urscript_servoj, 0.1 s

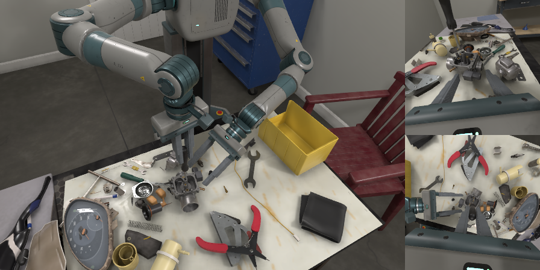R joints 102 47 -99 79 99 -91 24, 688 -375 231, -1 2 -100, 14 -99 -2, 19. L joints 61 0 -80 71 -103 32 -21, 643 -312 53, 16 -84 -52, -98 -19 1, 80. Torso joints 651. Camera 1120 -538 815, -60 30 -74, 44 90 1
servoj([1.7862, 0.8125, -1.7270, 1.3824, 1.7305, -1.5934, 0.4157]) # right
rq_move(217) # right
servoj([1.0661, 0.0005, -1.3956, 1.2339, -1.7947, 0.5629, -0.3592]) # left
rq_move(95) # left
set_torso([0.651])

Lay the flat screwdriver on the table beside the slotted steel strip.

servoj([1.7863, 0.8592, -1.6977, 1.4311, 1.8169, -1.5921, 0.6147]) # right
rq_move(255) # right
servoj([1.0934, 0.0740, -1.3874, 1.3552, -1.8302, 0.5955, -0.2739]) # left
